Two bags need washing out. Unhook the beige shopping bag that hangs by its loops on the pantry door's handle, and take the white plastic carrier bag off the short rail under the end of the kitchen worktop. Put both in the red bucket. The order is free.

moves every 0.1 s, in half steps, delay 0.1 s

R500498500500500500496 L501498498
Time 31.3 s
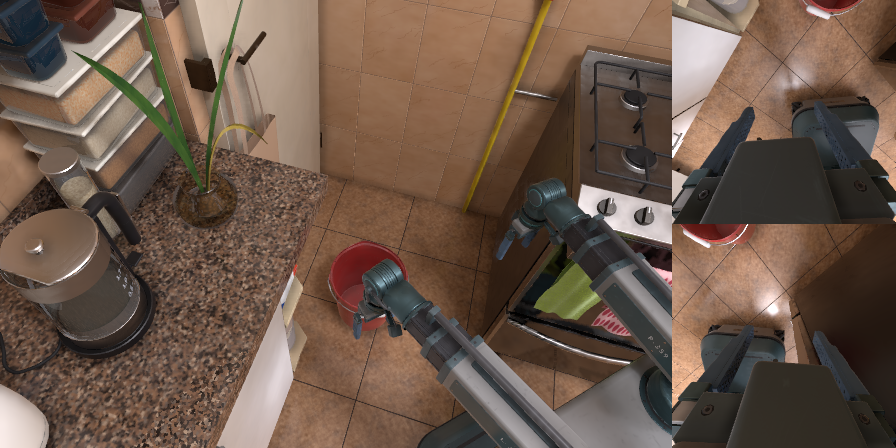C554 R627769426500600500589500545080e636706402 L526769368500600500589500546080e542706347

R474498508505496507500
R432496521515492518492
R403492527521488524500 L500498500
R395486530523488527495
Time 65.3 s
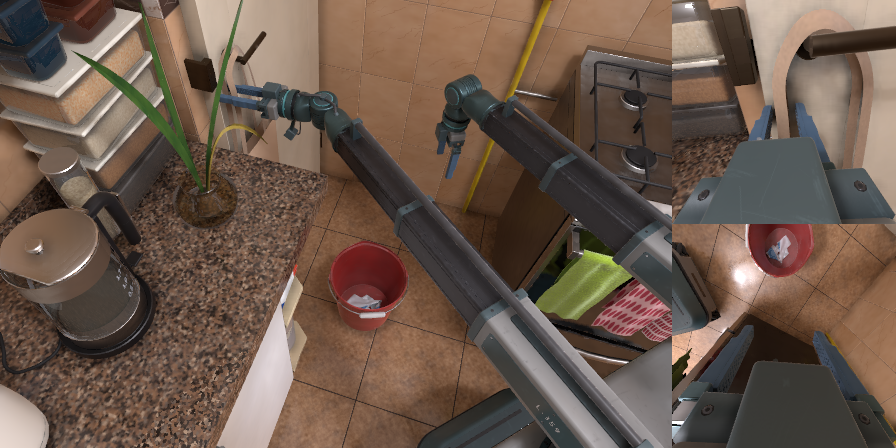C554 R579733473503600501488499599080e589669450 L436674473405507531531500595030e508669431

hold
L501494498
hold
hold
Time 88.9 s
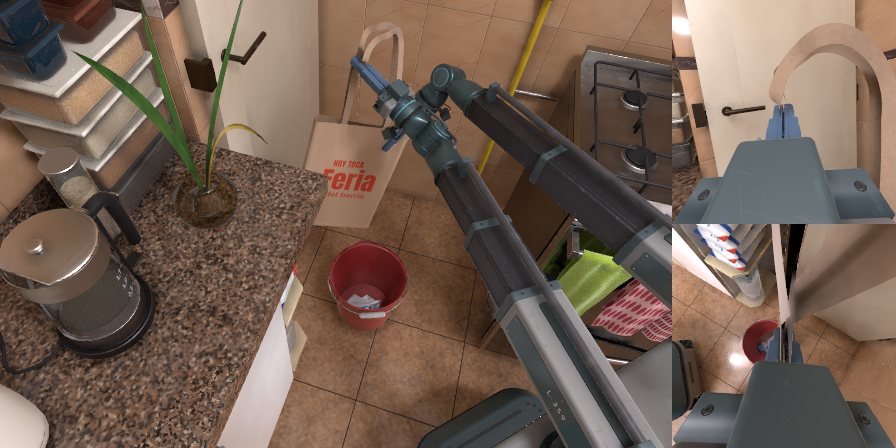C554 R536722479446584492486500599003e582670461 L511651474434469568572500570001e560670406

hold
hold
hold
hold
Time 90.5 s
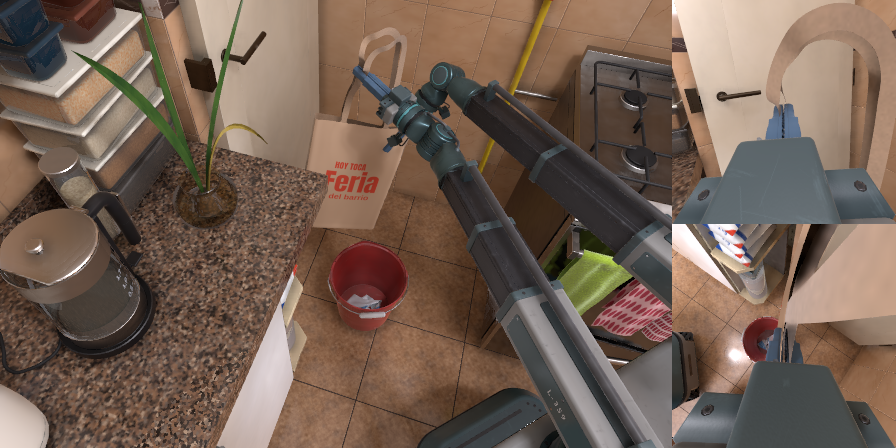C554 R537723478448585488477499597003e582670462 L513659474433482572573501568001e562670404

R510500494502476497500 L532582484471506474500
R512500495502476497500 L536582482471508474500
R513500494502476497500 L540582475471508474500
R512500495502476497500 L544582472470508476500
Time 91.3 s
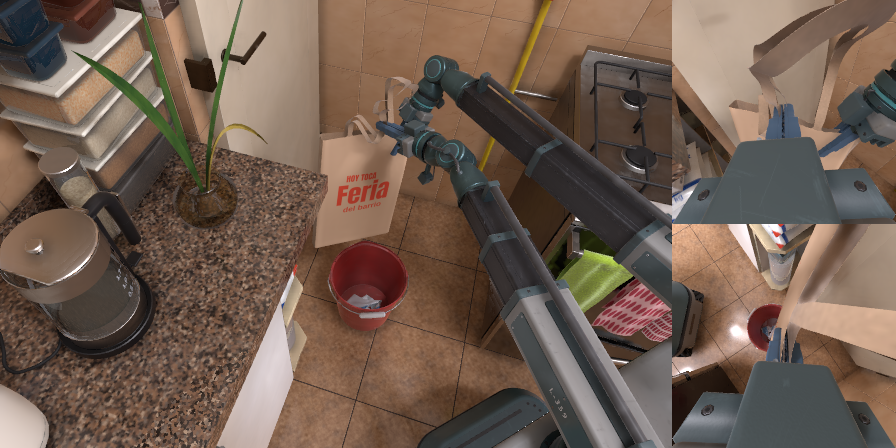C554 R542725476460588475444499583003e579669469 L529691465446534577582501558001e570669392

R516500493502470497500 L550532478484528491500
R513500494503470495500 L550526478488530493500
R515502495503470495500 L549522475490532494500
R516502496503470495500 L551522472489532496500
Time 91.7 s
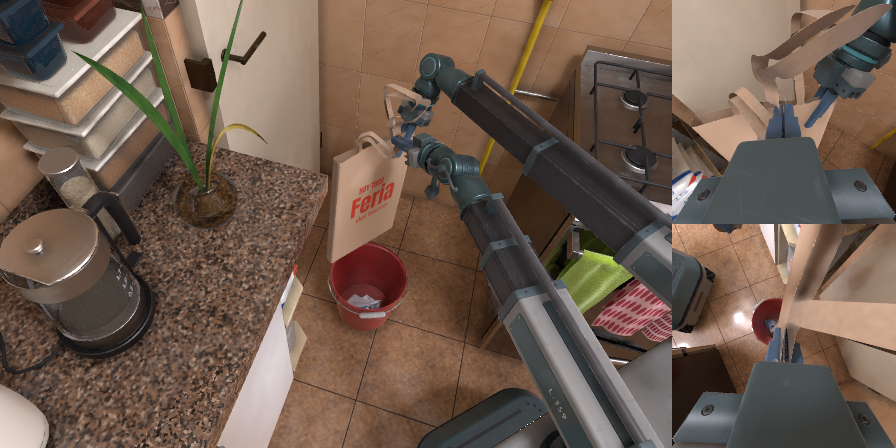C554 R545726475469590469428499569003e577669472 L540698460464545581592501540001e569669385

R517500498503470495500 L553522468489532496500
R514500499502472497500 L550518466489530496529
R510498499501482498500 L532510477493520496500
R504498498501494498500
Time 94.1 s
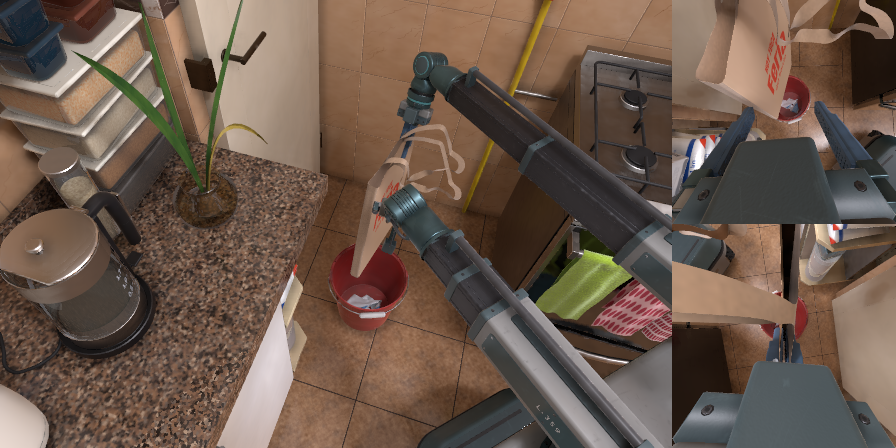C554 R548727475479592466415500553003e573669474 L535724419508586550597506475080e544669366

L452522491476524505500
L456518505478520506500
L458514520479520504500
L459512527480520502500
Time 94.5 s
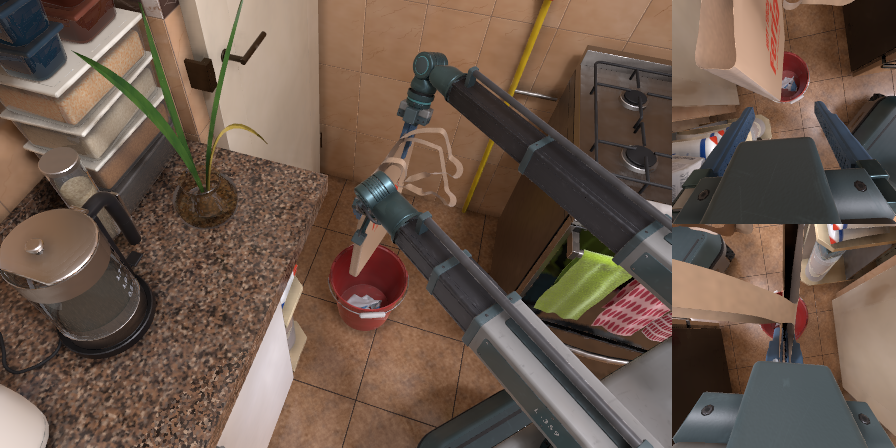C554 R548727475479592466415500553003e573669474 L527728419512593536592504460080e535669373

L456510528481518505500
L460508525484516504500
L475504516489510503500
hold
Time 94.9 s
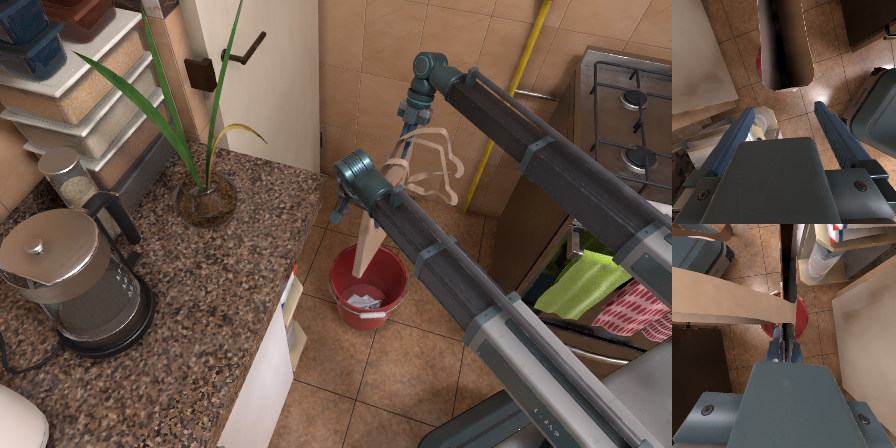C554 R548727475479592466415500553003e573669474 L518730425513597522586500448080e525669388

hold
L503496499500500500500
hold
hold
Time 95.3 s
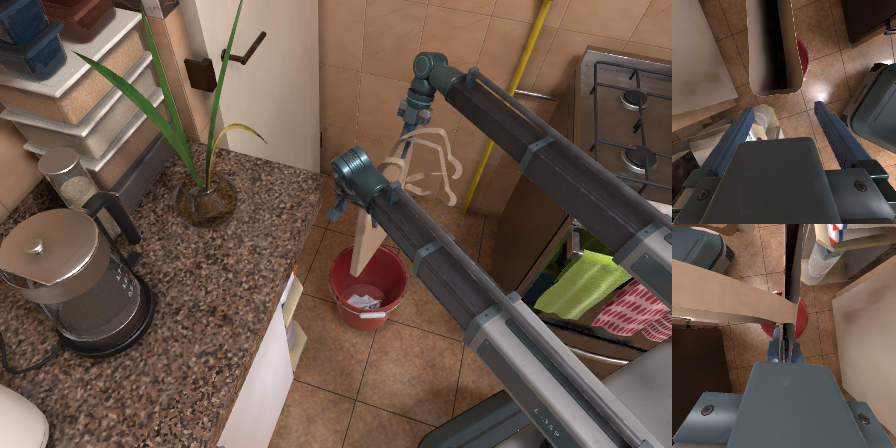C554 R548727475479592466415500553003e573669474 L517731425513597521585500448080e524669390

hold
hold
hold
hold
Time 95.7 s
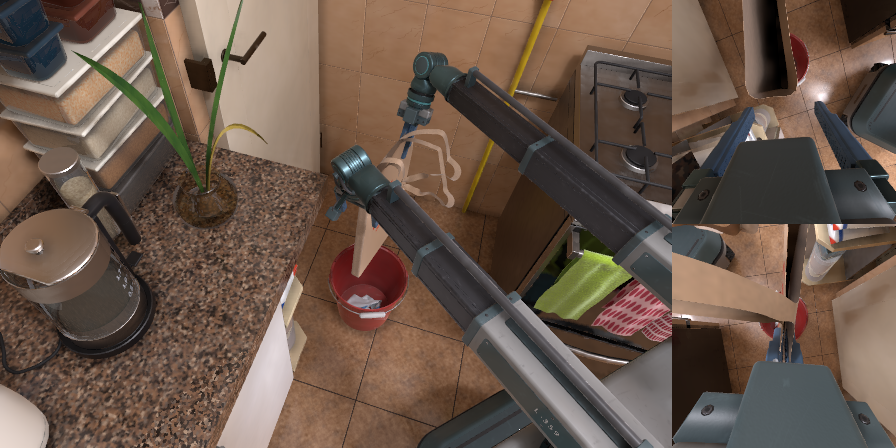C554 R548727475479592466415500553003e573669474 L517731425513597521585500448080e524669390

hold
hold
hold
hold
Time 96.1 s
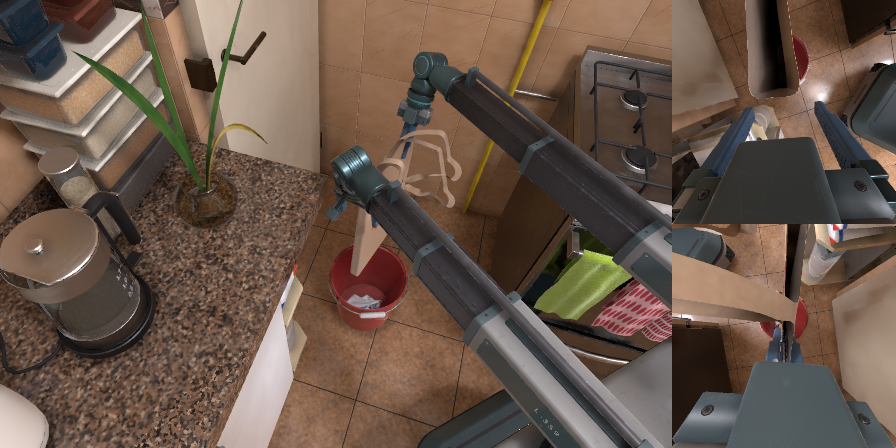C554 R548727475479592466415500553003e573669474 L517731425513597521585500448080e524669390

hold
hold
hold
hold
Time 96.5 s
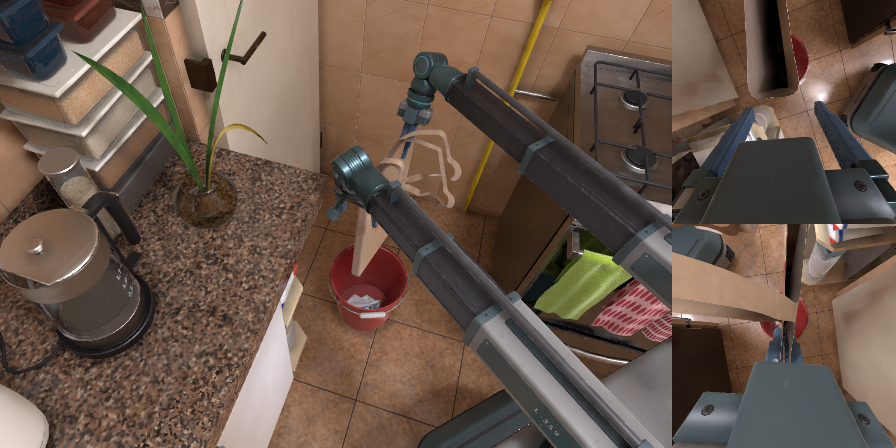C554 R548727475479592466415500553003e573669474 L517731425513597521585500448080e524669390

hold
hold
hold
hold
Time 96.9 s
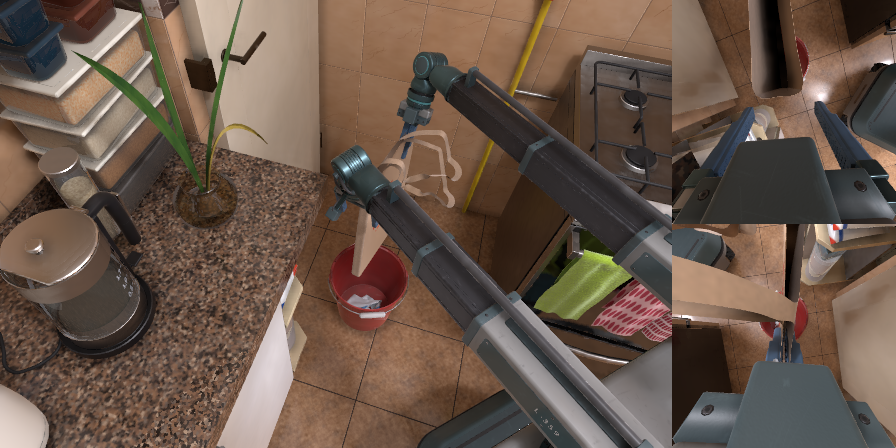C554 R548727475479592466415500553003e573669474 L517731425513597521585500448080e524669390

hold
hold
hold
hold
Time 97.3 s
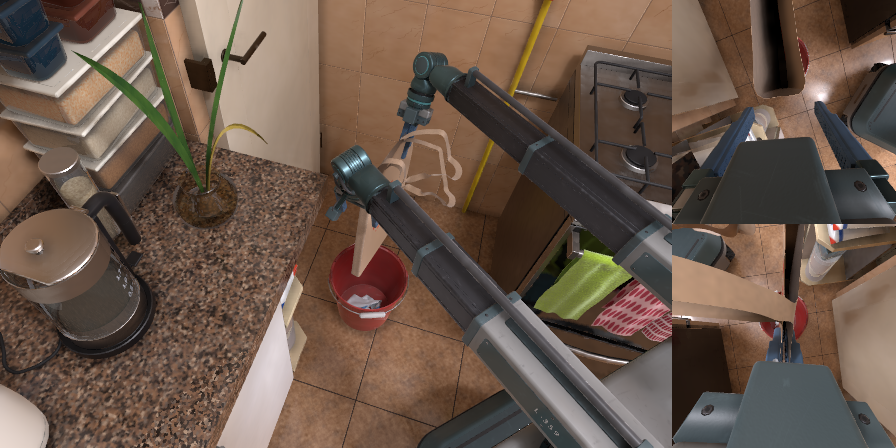C554 R548727475479592466415500553003e573669474 L517731425513597521585500448080e524669390

hold
hold
hold
hold
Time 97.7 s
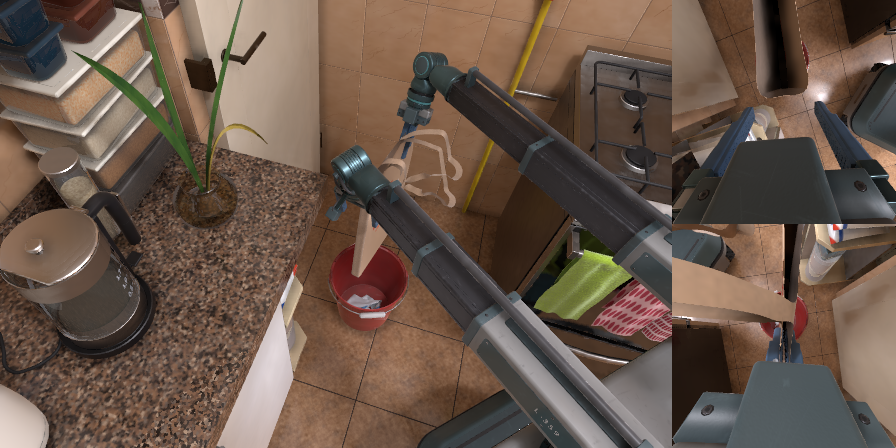C554 R548727475479592466415500553003e573669474 L517731425513597521585500448080e524669390

hold
hold
hold
hold
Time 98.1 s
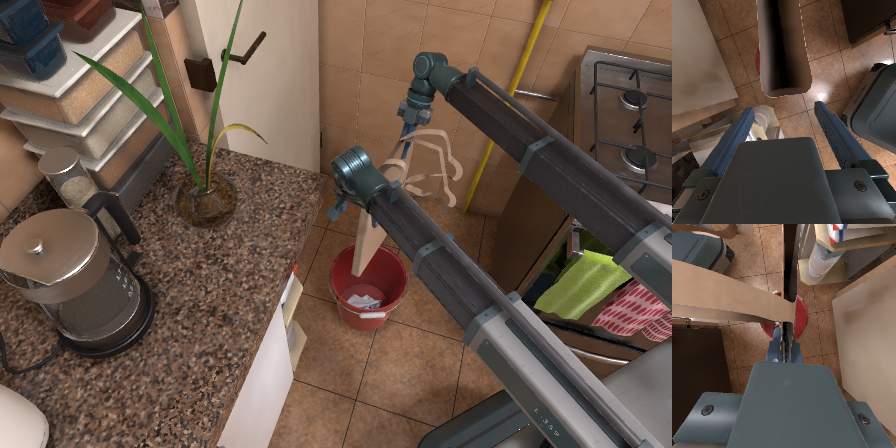C554 R548727475479592466415500553003e573669474 L517731425513597521585500448080e524669390

hold
hold
hold
hold
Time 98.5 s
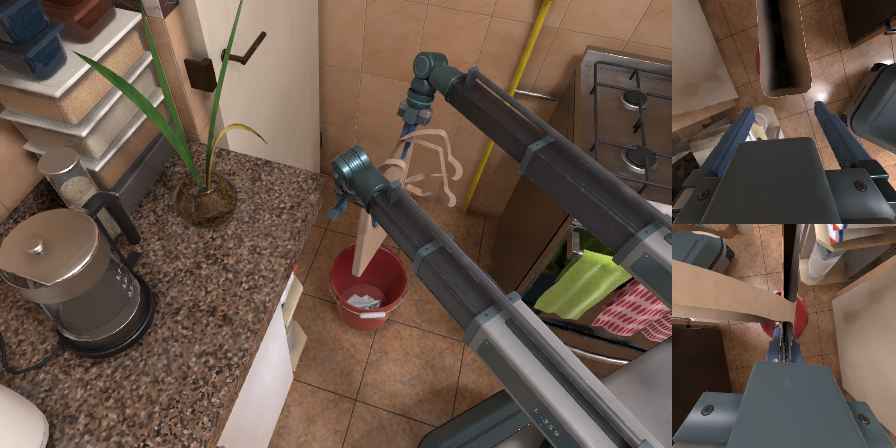C554 R548727475479592466415500553003e573669474 L517731425513597521585500448080e524669390

hold
hold
hold
L513490514510500494500
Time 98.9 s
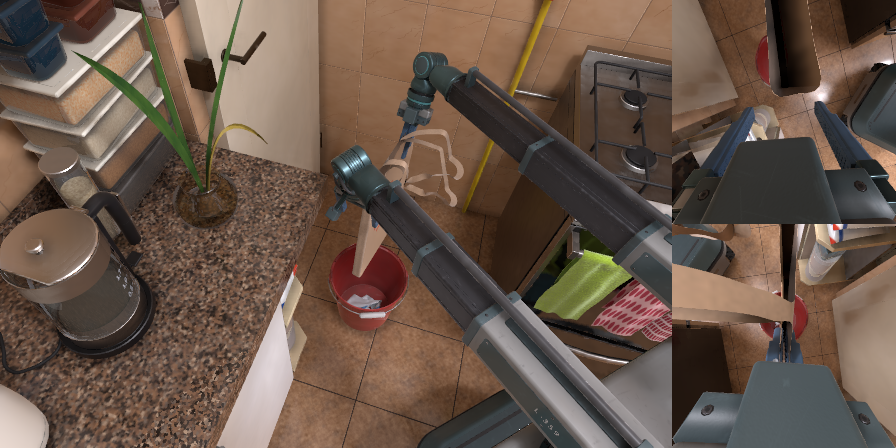C554 R548727475479592466415500553003e573669474 L517731425513597521585500448080e524669390

L526482531519498490500
L530478536523498488500
L530474536522498485500
L528472535522498485500
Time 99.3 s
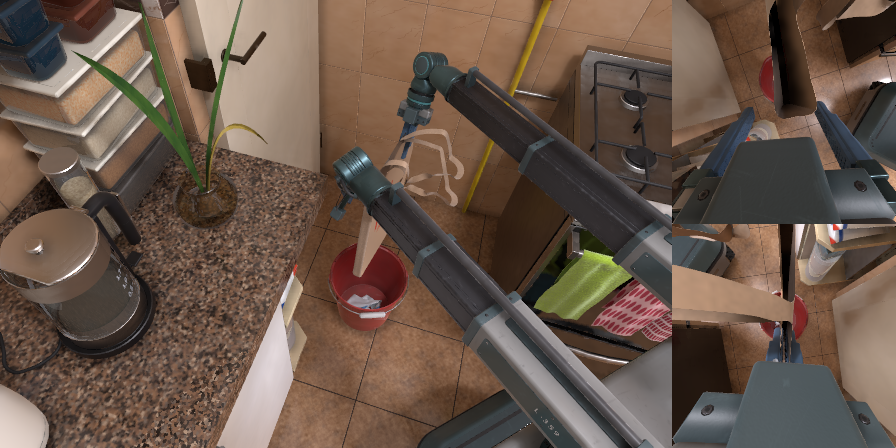C554 R548727475479592466415500553003e573669474 L522728431519592533586500449080e525669389

L528470535523498488500
L529468533523498488500
L526466531523496488500
L517476519514498492500
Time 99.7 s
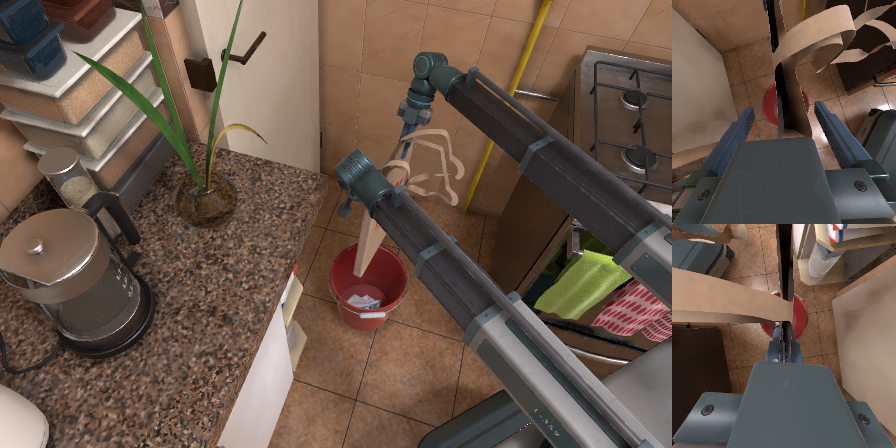C554 R548727475479592466415500553003e573669474 L528721440528582549587500451080e526669387

hold
L500494500501500498500
L501494498501500498460
L501496498500500500460
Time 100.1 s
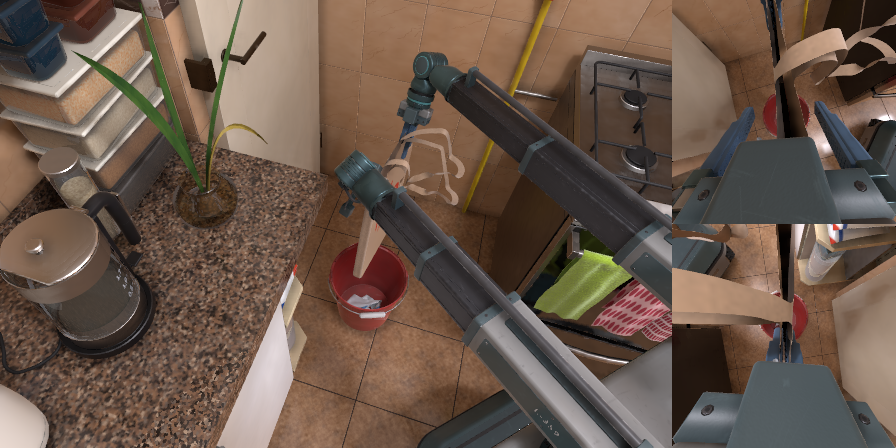C554 R548727475479592466415500553003e573669474 L529720441529581551587500451080e526669387

L501496498502500501460
hold
L501496498500500500460
L501498498500500500460
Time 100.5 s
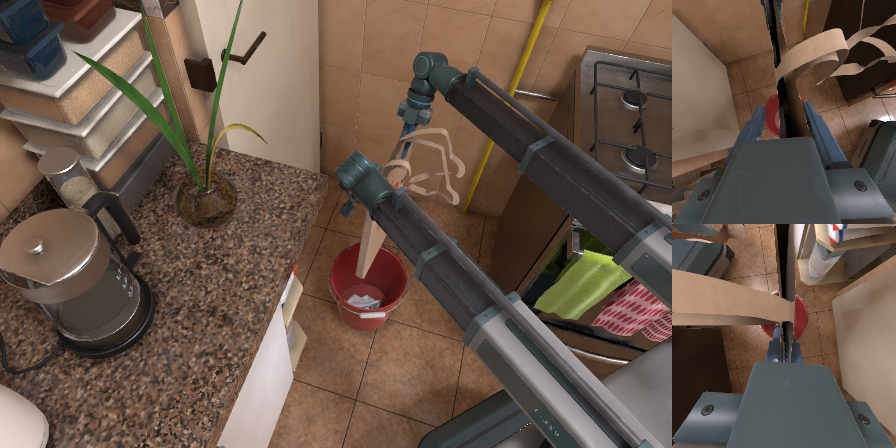C554 R548727475479592466415500553003e573669474 L529720441529581552587500451043e526669386

L501496498500500500460
L501496498
hold
hold
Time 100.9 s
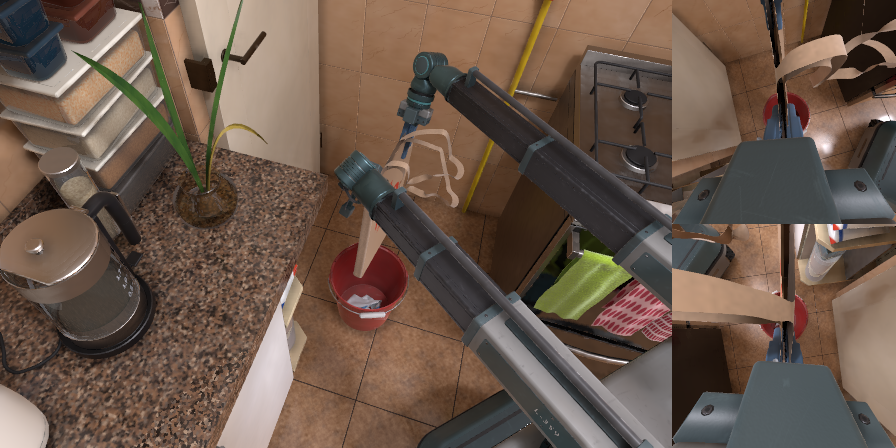C554 R548727475479592466415500553003e573669474 L529720440529581551587500451003e526669386

R501496498500502500500 L502496501500498500500
R496496495500512500500 L502496508500486500500
R491496492500526500500 L503496515500474500500
R490496490500532500500 L503496518500468500500
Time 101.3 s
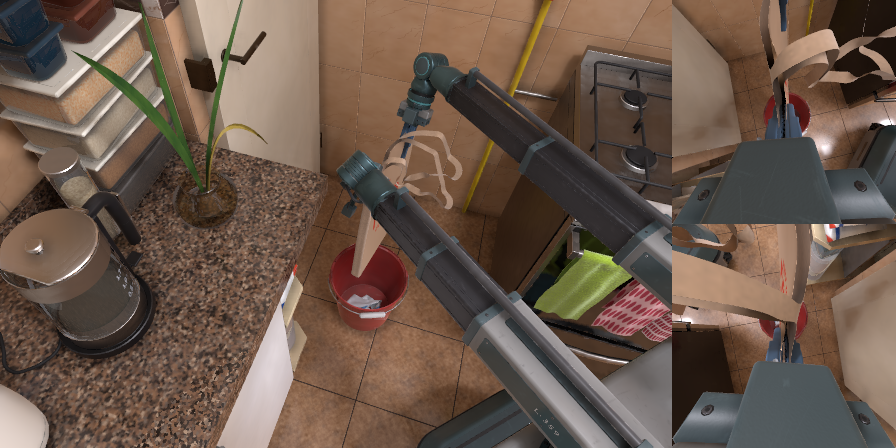C554 R547727474476592468420501560003e574669472 L529720442524581554591500459002e528669386

R492496491502532501500 L502496517500466500500
R492496493501532503500 L501496514502466501500
R494496494499532502500 L500494512502466501500
R496496495500532500500 L499494509502466501500
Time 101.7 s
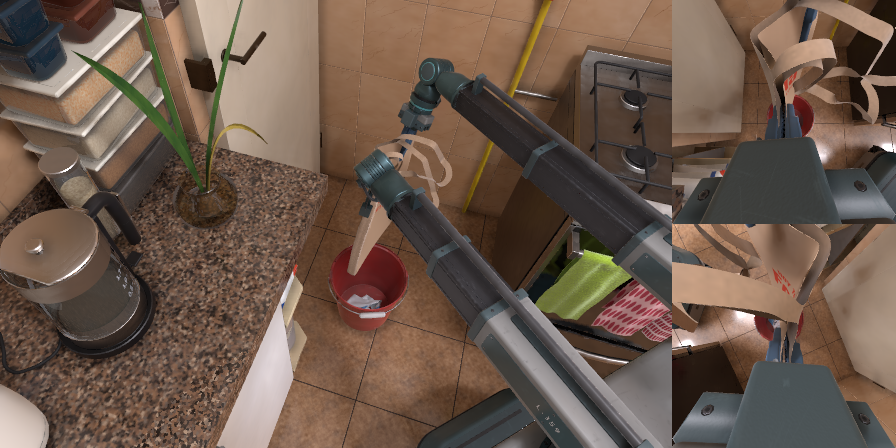C554 R545727473469591474436500577003e577670467 L529721446510581558599500483002e536670386

R495494497500532500500 L500494507500466500500
R497494498500534500500 L500496504500466500500
R498496496500534500500 L499496502500466500500
R498496496502532501500 L499496502500466500500
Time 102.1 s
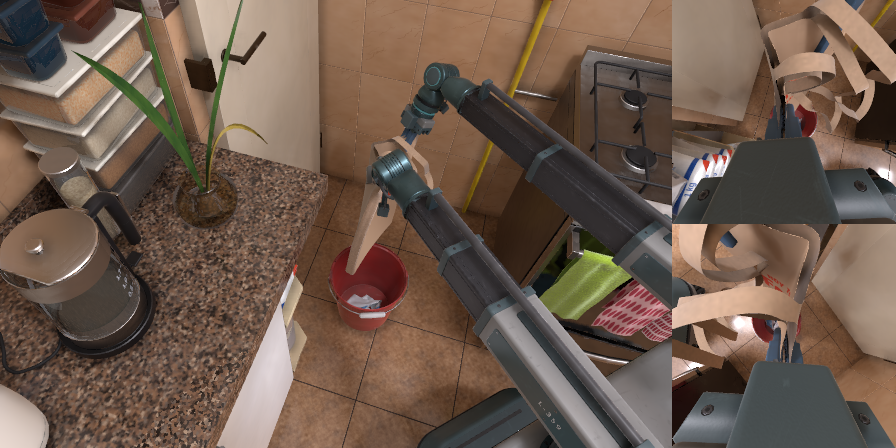C554 R544727473464592481454500589003e579669463 L529720447497581559600500504002e542669387

R498496496502532501500 L499496502500466500500
R498496496500534500500 L503496506502466501500
R494496494500534500500 L504496509500464500500
R493496492500534500500 L504496514500464500500
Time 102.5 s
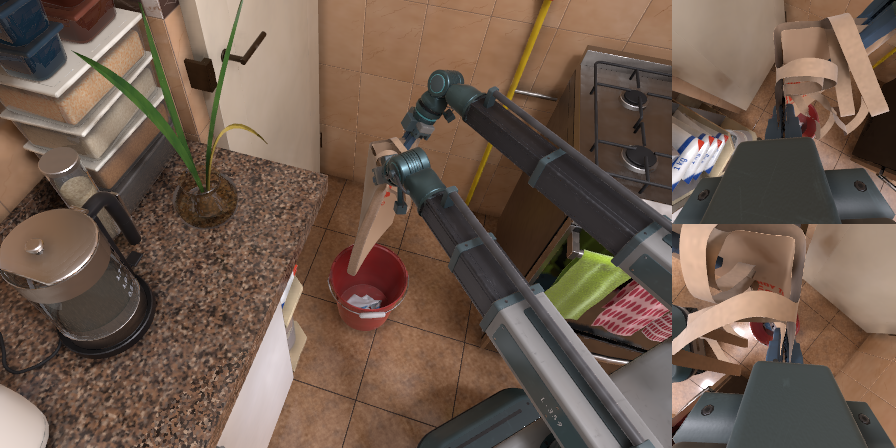C554 R544727472461591490476500597003e581669457 L529720448483581557596500529002e549669388

R494496490500534500500 L504496514500464500500
R494496490500534500500 L505496512500464500500
R496496491502532501500 L507496508500466500500
R499496495502522501500 L504496505500478500500
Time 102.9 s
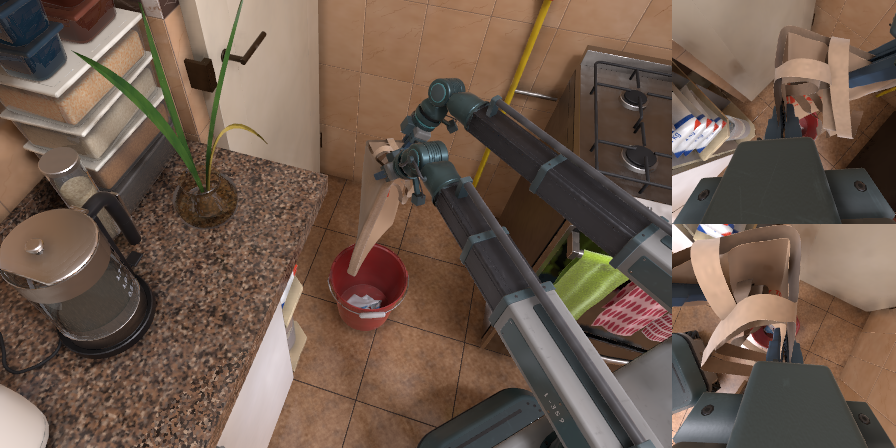C554 R542727470460592500501500600003e581670449 L530720451469581550585500553002e557670394

hold
R501496498
hold
hold
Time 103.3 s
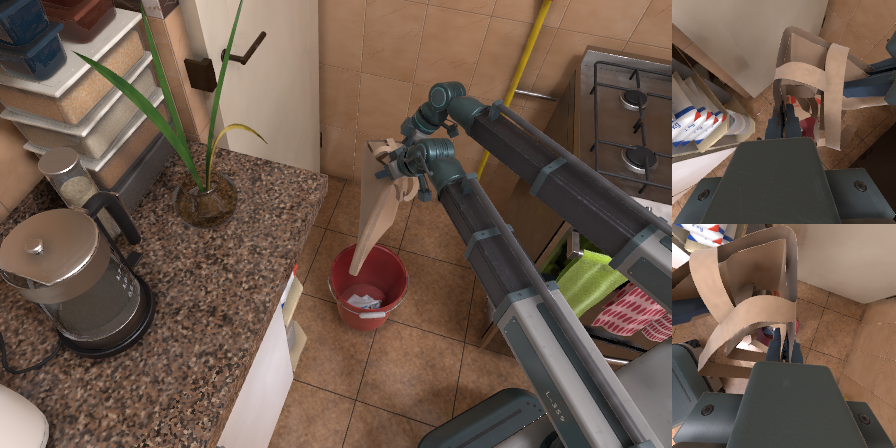C554 R542727470460591503507500600003e581670446 L530720452466581548581500558002e560670397

hold
hold
hold
hold
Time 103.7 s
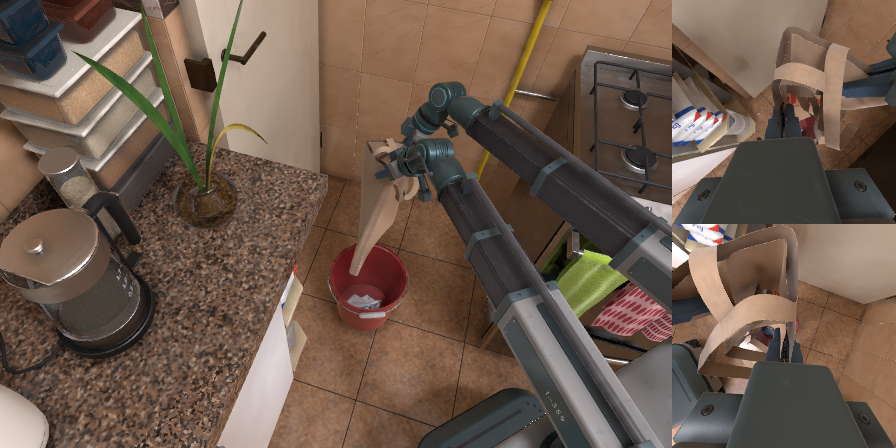C554 R542727470460591503507500600003e581670446 L530720451466581548581500558002e560670396

hold
hold
hold
hold
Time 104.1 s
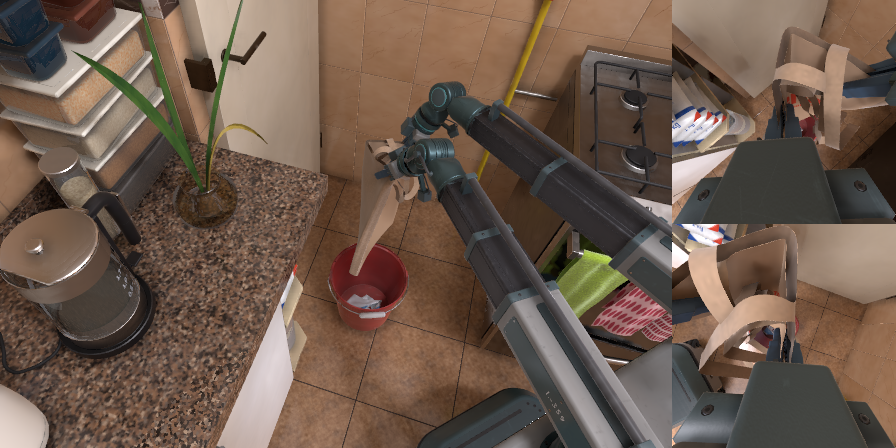C554 R542727470460591503507500600003e581670446 L530720451466581548581500558002e560670396

hold
hold
hold
hold
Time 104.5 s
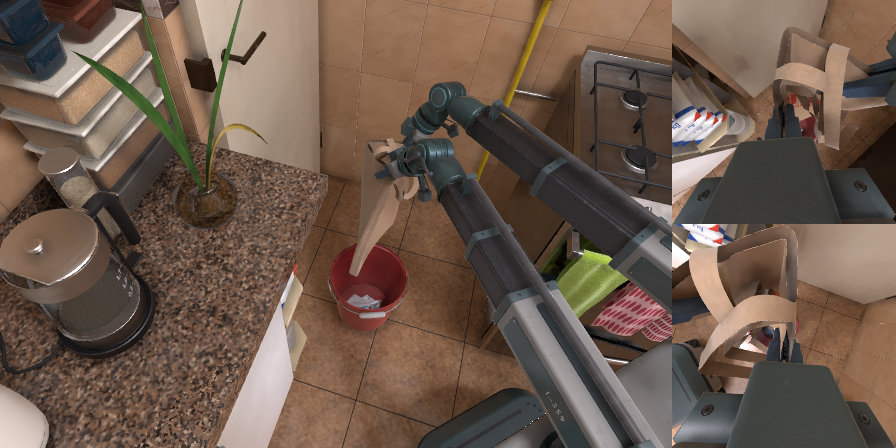C554 R542727470460591503507500600003e581670446 L530720451466581548581500558002e560670396

hold
hold
hold
hold
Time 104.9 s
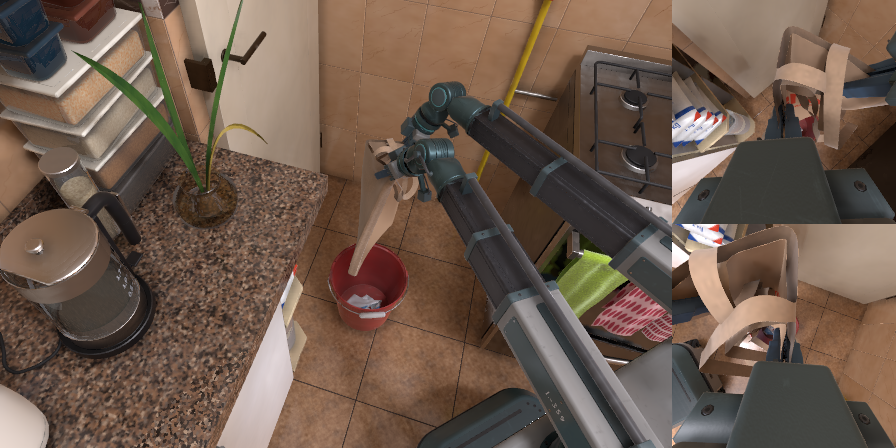C554 R542727470460591503507500600003e581670446 L530720451466581548581500558003e560670396

hold
hold
hold
hold
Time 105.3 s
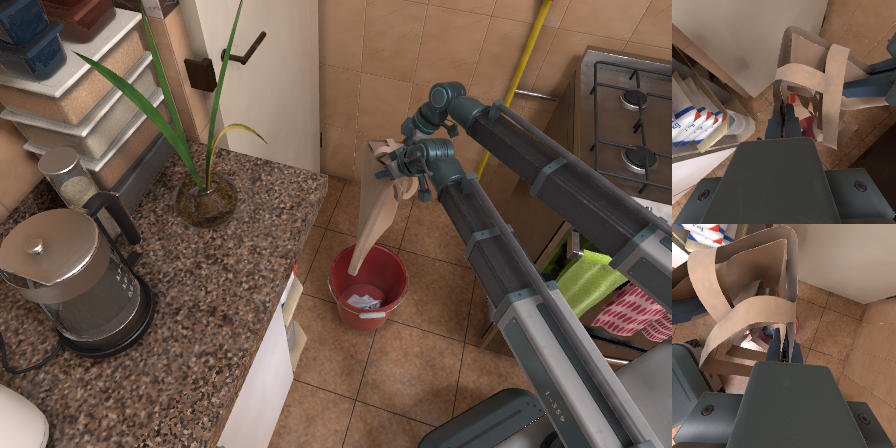C554 R542727470460591503507500600003e581670446 L530720451466581548581500558003e560670396

hold
hold
hold
hold
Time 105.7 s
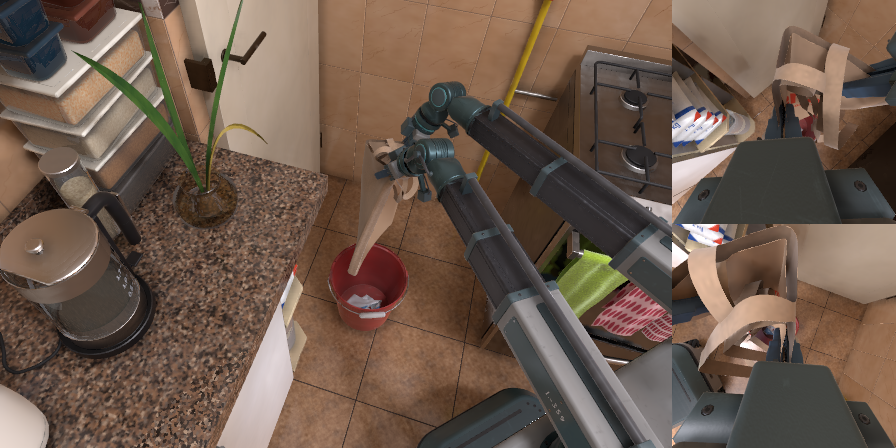C554 R542727470460591503507500600003e581670446 L530720451466581548581500558003e560670396

hold
hold
hold
hold
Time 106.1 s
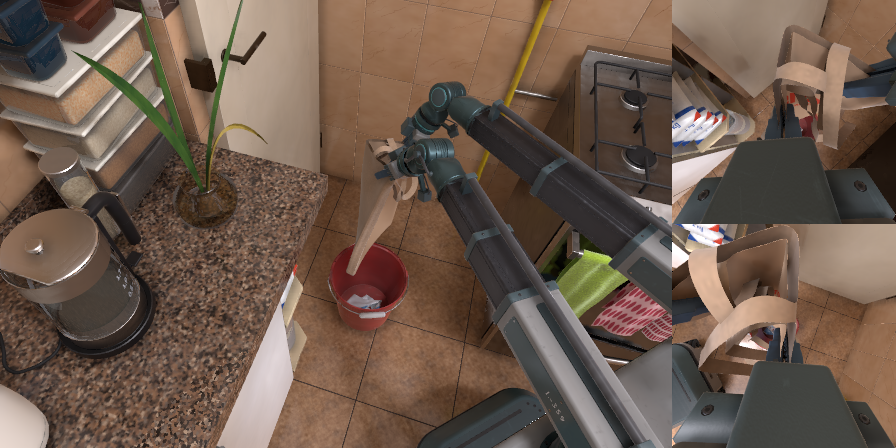C554 R542727470460591503507500600003e581670446 L530720451466581548581500558002e560670396

hold
hold
hold
hold
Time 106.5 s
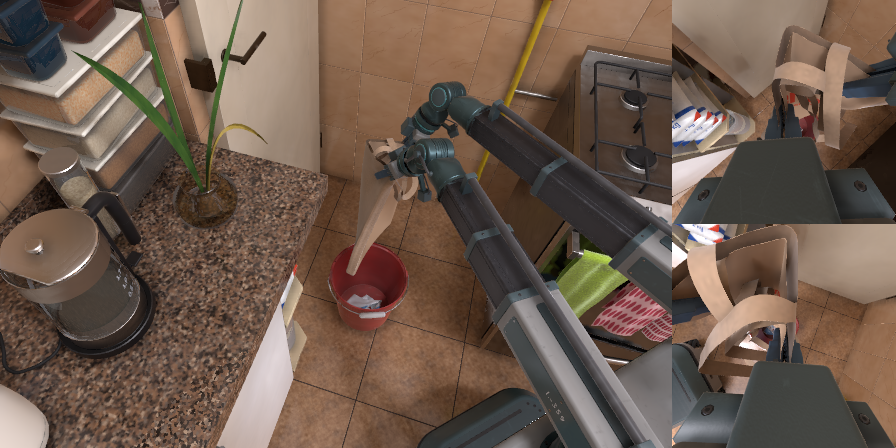C554 R542727470460591503507500600003e581670446 L530720451466581548581500558002e560670397

hold
hold
hold
R501500498 L501500498
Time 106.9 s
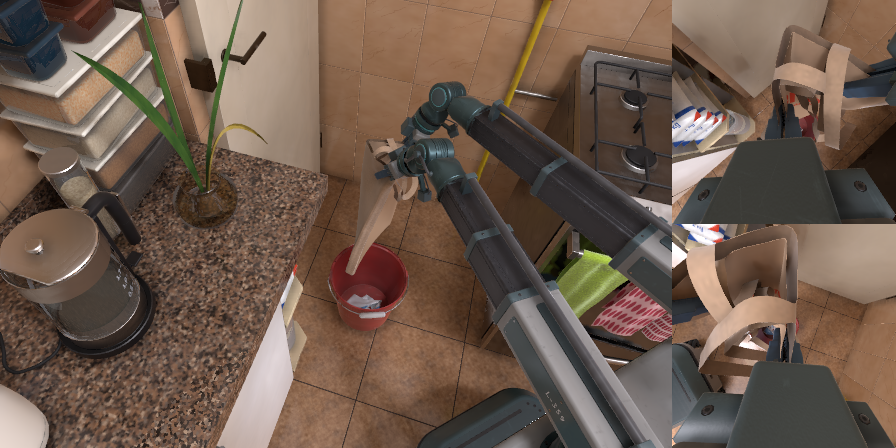C554 R542727470460591503507500600003e581670446 L530720451466581548581500558002e560670397

R501508498e499512502 L501508498e499512502
R500520500e499522502 L501520498e499522502
R500532500e498534503 L501530498e499534502
R501542498e496542502 L501542498e498542503
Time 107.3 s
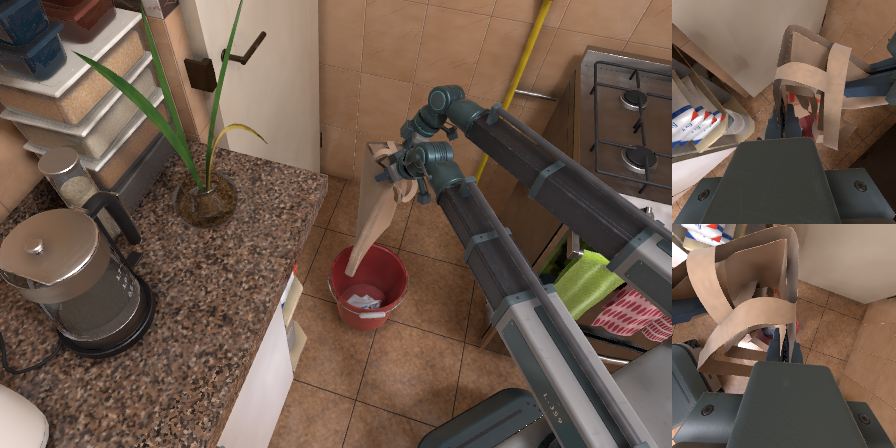C554 R542730470460591503507500600003e581672446 L530724451466581548581500558002e560672396

R501552498e493546500 L500552500e496546507
R501556498e489546503 L500556500e494546510
R501552498e494546503 L501552498e497546505
R499552497e496546502 L501550498e499546502
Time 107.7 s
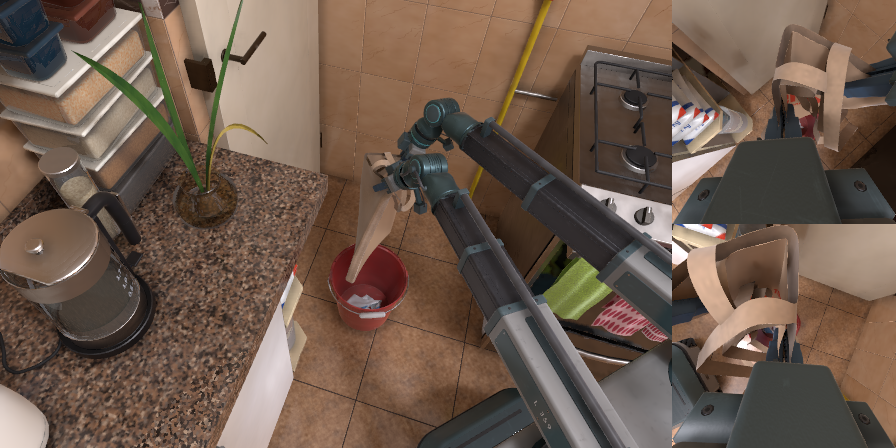C554 R542741470461592503507500600003e580681446 L530734452467582547581500558002e559681397

R501550498e496546502 L501548498e499546502
R500554500e496546502 L501552498e498546503
R500552500e496546502 L501550498e499546502
R499550497e497546501 L501548498e499546502
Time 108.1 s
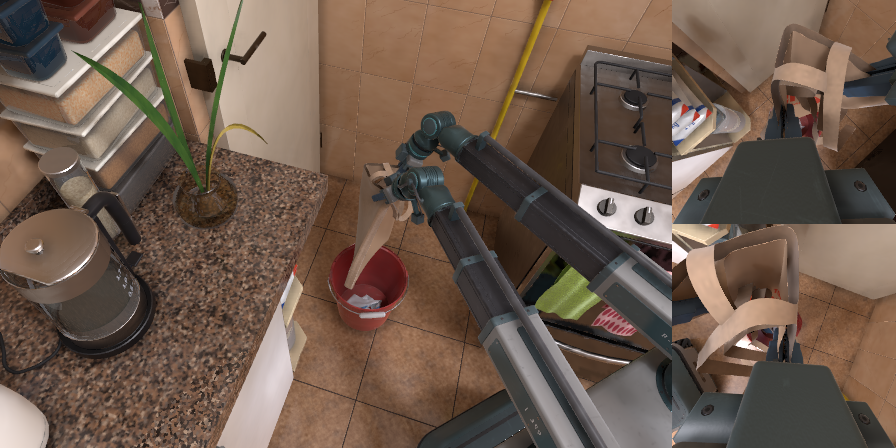C554 R542752470461592503507500600003e580694446 L530746451467582547581500558002e559694397

R501552498e497546501 L501550498e499546502
R501552498e496546502 L501550498e498546503
R500552500e498546503 L500550500e498546503
R501552498e499546502 L500548500e499546502
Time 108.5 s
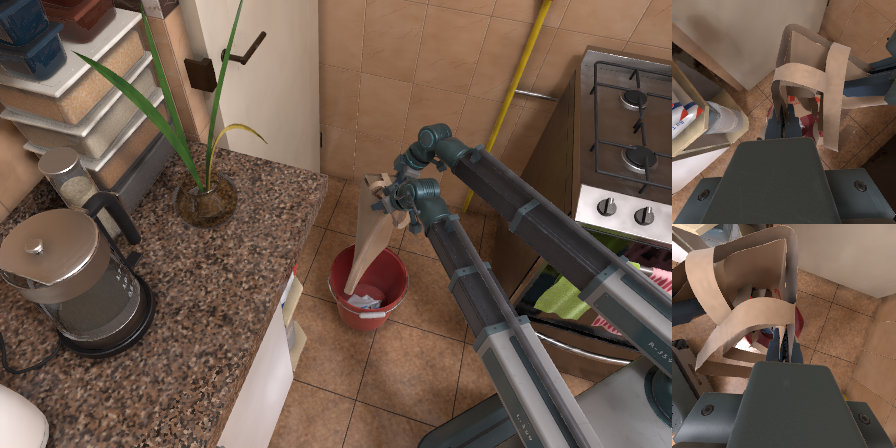C554 R542761470461592503507500600003e580701446 L530754451467582547581500558002e559701397

R501550498e499546502 L501548498e499546502
R501548498e499546502 L501548498e500546500
R500542500e503546502 L501540498e503546499
R500532500e504538500 L500530500e504538498
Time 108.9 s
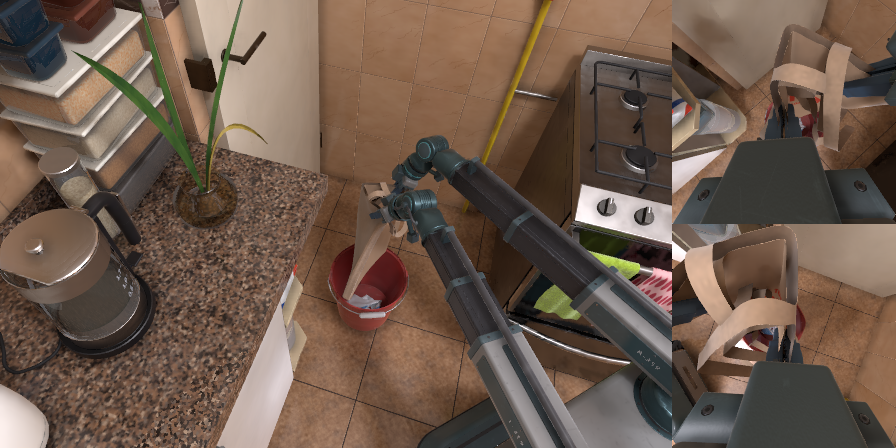C554 R542771470461592503507500600003e580711446 L530764451466582547581500558003e560711397

R501516498e502522501 L501514498e503522499
hold
hold
hold
